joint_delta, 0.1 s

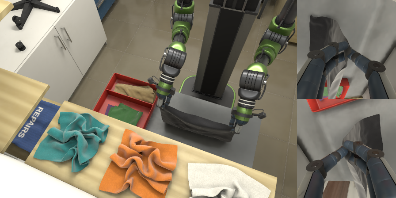R joints -11 -2 115 -16 -64 -158, 545 -163 273, 20 0 -98, -97 16 -20, 0, tips 0 -6 146, 12 3 148, -12 4 148. L joints -12 -2 113 -17 -62 -157, 546 156 263, 21 0 -98, 97 15 21, 0, tips 0 4 146, 12 -5 148, -12 -5 148. Torso joints 812. Base. Camera 975 12 1183, -42 -24 -88, -37 92 -8

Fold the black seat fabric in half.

R503498462490560516500t500511495i500490496m500489495 L504502462492552514500t500488494i500511495m500510495 B500500500
